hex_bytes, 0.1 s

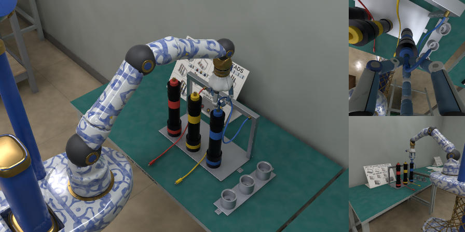R 167 1054 1210, 0 100 0, 56 0 -83, 11, tips 0 -15 146, 11 7 146, -12 6 146. Base. Camera 2132, 0 68 73, 100 0 0

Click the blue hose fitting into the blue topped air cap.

7FD7FD7C4800800800BBE8007F180181780C7FE7EE80C7FF800800800
